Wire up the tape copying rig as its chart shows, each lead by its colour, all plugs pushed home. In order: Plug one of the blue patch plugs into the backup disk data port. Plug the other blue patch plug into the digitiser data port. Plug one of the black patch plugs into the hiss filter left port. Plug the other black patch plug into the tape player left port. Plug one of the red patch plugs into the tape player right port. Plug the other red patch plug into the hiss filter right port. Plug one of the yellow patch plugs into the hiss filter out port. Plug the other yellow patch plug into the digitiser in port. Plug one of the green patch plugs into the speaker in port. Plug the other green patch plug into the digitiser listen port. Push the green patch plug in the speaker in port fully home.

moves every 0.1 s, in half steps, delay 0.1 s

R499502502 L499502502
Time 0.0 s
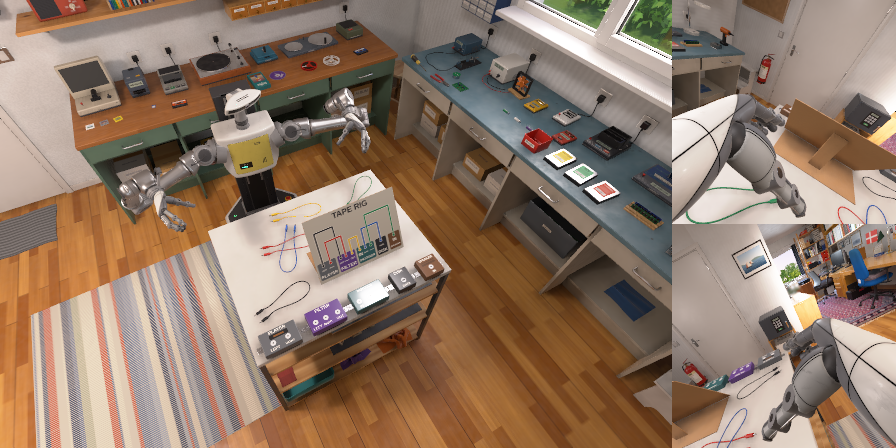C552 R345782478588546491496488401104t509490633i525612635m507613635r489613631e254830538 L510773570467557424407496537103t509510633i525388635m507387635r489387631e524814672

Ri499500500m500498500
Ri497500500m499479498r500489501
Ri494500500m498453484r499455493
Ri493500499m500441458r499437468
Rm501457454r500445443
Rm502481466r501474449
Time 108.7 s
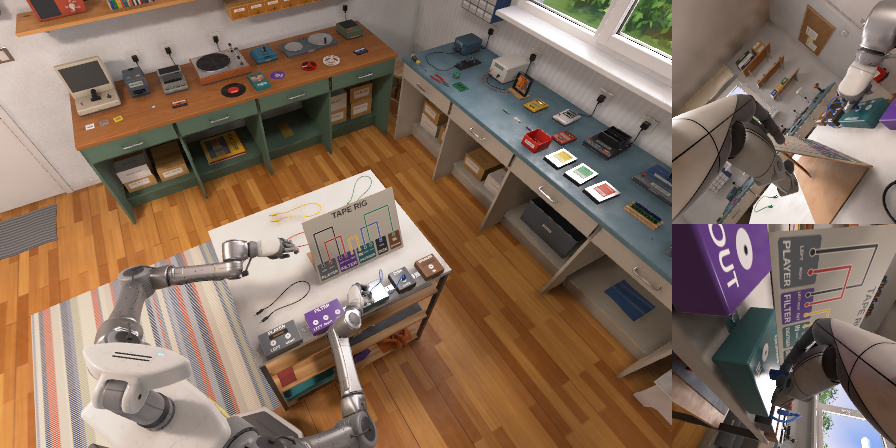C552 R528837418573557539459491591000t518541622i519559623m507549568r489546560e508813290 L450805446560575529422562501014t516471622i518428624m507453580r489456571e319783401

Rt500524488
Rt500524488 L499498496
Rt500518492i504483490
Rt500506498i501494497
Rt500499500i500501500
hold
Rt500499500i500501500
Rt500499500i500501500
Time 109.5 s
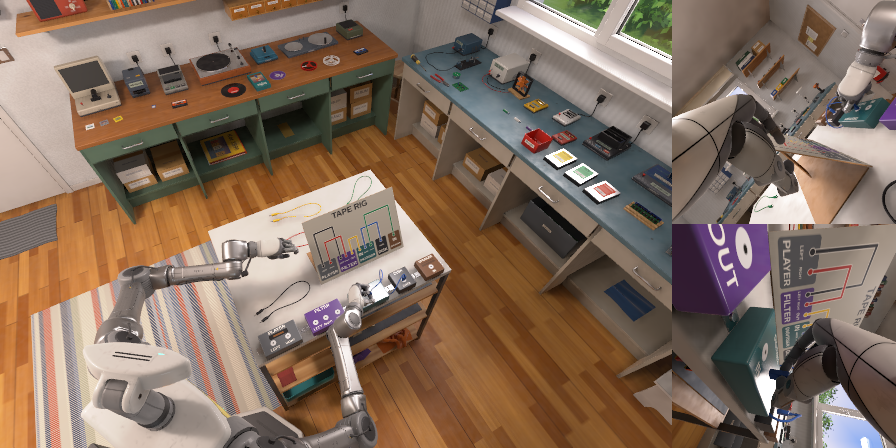C552 R528837418573557539459491591000t518539622i519561623m507549568r489546560e508813290 L450805446560575529422562501014t516471622i518428624m507453580r489456571e319783401

R501498498t500497500i500502500
Rt499493500i499508500m500499504r500499503
Rt498490500i498512499m500498507r500499505
Rt499493501i499509500m500498508r500499506
Ri499504500m500499508r500499506
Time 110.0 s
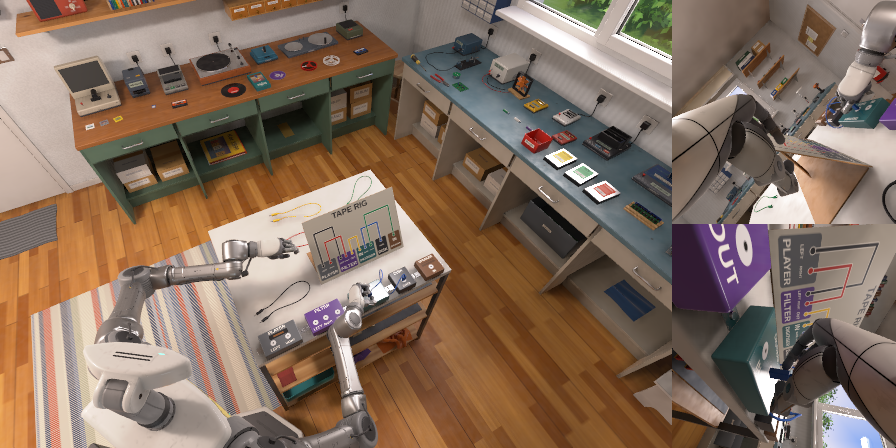C552 R528837418573557539459491591013t516530622i518572623m507547574r489545564e509813290 L450805446560575529422562501014t516471622i518428624m507453580r489456571e319783401

Rr500499505
R495496495r500499505 L499492496
R478488485m500501502r500499503 L497470497497498505500
R456472474501502504500 L495440495490494511500
R448436464506504515500 L492400492484492518500
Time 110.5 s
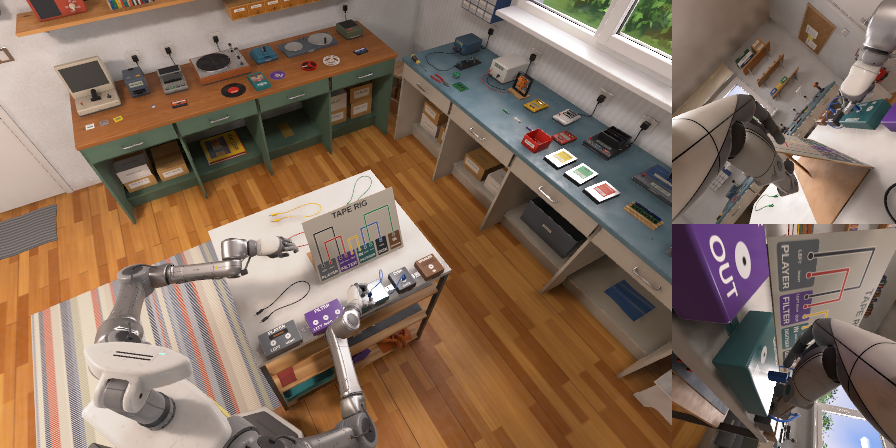C552 R524835416572557538459490591014t516530623i518573623m507547580r489544571e508814288 L450800446557578528420559498014t516471622i518428624m507453580r489456571e318779403

R451400459512508530500 L485372489479488524500
R469382460517514543500 L476364485473482523500
R489382466518516549500e512492499 L465378482468476518500
R503400462519516551500 L451414477463470507500
R507418455519516553500 L440452474462464495500
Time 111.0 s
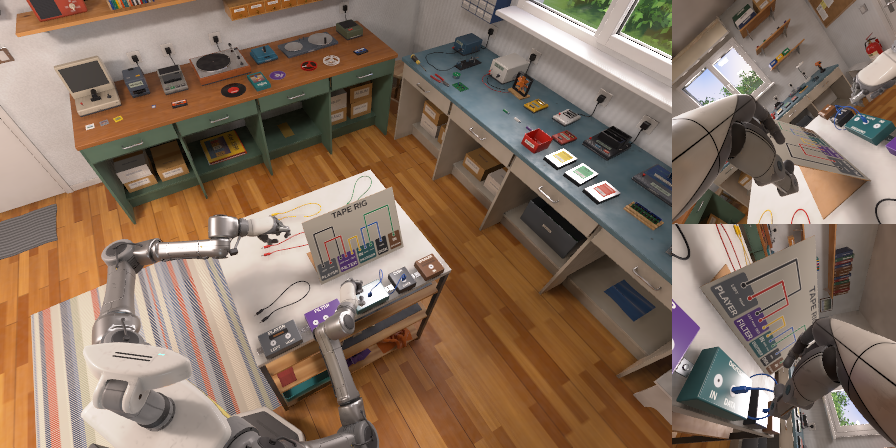C552 R517809406552575541477466591014t516530623i518573623m507547580r489544571e510813284 L441771442540591514415542470014t516471622i518428624m507453580r489456571e314754410

R509436444519516553500 L431494470462462487500
R508444440517514553500 L426520469466460480500
R509454436516514554500 L426544469468462473500
R511460435516516554500 L428556468470462470500
R512468431516516554500 L428566467469464468500
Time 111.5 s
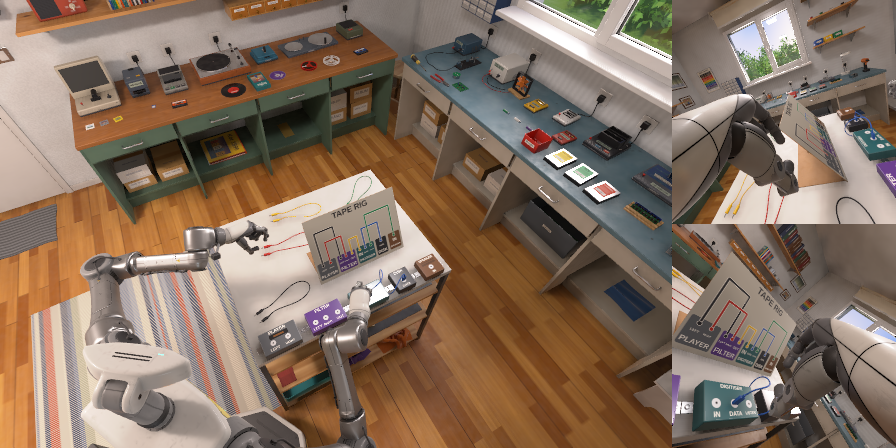C552 R517797393522585548507449586014t516530623i518573623m507547580r489544571e508816277 L425774435552585503437541434014t516471622i518428624m507453580r489456571e300763400

R511474429514514554500 L430566466473464468500
R511478427512514555500 L439556472479470472500
R511480427512514555500 L455542478484478479500
R511482427512512555500 L477524489493488487500
R511484429509512553500 L493512496
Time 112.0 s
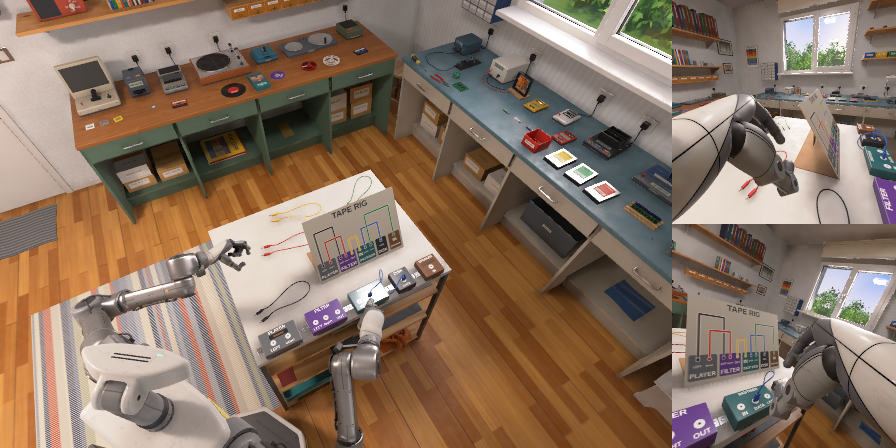C552 R518790373484579559546453575014t516530623i518573623m507547580r489544571e500823263 L410787428571571503467537413014t516471622i518428624m507453580r489456571e288790373

R508486442507510544500 L501502498500500500500
R506490457504508532500
R502494477502504518500 L500500498
L498500499
hold
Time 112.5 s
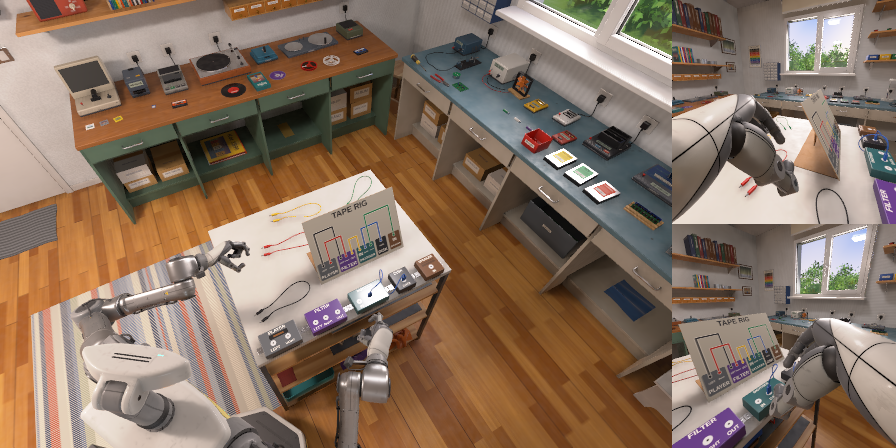C552 R519787365469571563560463571014t516530623i518573623m507547580r489544571e497825257 L410788428571571503467537413014t516471622i518428624m507453580r489456571e288790373

R500498498
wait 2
R499498496 L499496496
L497496497
R499498496
hold
